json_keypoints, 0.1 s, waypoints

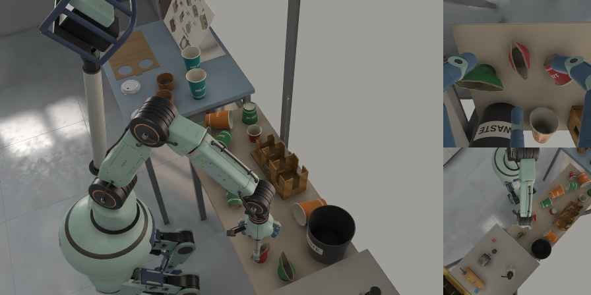R 389 -208 140, 0 0 -100, 28 96 0, 95, tips 0 -60 146, 46 27 147, -46 27 147. Base. Camera 249 -868 1437, 5 63 -77, 99 -15 -6
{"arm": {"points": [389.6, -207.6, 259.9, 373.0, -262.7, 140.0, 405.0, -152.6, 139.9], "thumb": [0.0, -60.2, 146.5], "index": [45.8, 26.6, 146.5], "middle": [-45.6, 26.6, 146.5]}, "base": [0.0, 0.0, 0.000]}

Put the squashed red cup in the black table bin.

{"arm": {"points": [399.2, -204.8, 196.3, 377.8, -247.1, 76.5, 419.7, -162.8, 76.1], "thumb": [0.0, -46.1, 146.5], "index": [37.3, 21.8, 146.6], "middle": [-38.0, 21.7, 146.6]}, "base": [-0.4, 0.0, 0.000]}
